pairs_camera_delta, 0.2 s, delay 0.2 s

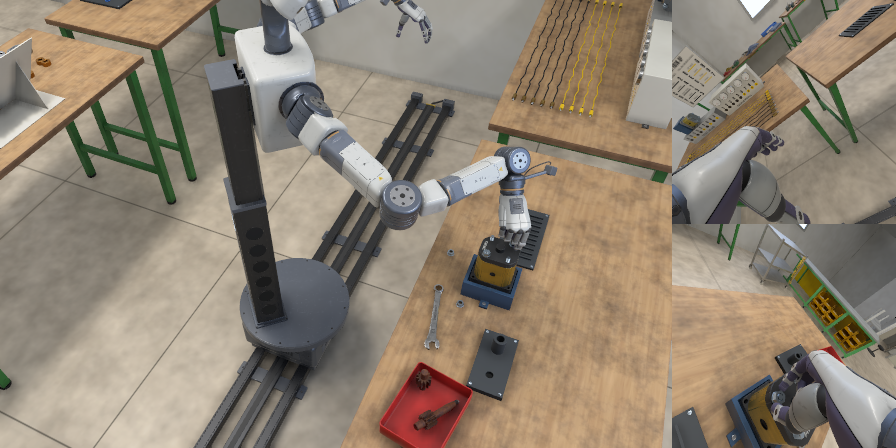R 473 47 1573, 3 69 72, 6 72 -69, 9, tips 15 30 124, 16 64 125, 6 45 62, -10 43 56, -22 42 51. L 290 -708 2244, 3 68 73, -92 -27 29, 96, tips 15 10 123, 21 -103 125, 4 -104 126, -13 -104 122, -29 -103 103. Base. Camera 1372, -3 -69 -73

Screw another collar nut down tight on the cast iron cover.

R: position x=+0 y=+1 z=-1 rotation rx=-1.2 ry=-36.8 rz=-38.7 grip=+1 thumb thumb_x=+0 thumb_y=-1 thumb_z=+0 middle middle_x=+0 middle_y=+0 middle_z=+1 ring ring_x=+0 ring_y=+0 ring_z=+1 little little_x=+1 little_y=+0 little_z=+0 | L: position x=+0 y=+0 z=-1 thumb thumb_x=+0 thumb_y=+0 thumb_z=+0 index index_x=+0 index_y=+0 index_z=+0 middle middle_x=+0 middle_y=+0 middle_z=+0 ring ring_x=+0 ring_y=+0 ring_z=+0 little little_x=+0 little_y=+0 little_z=+0 | base forward=+0 left=+0 turn_left=+0.0
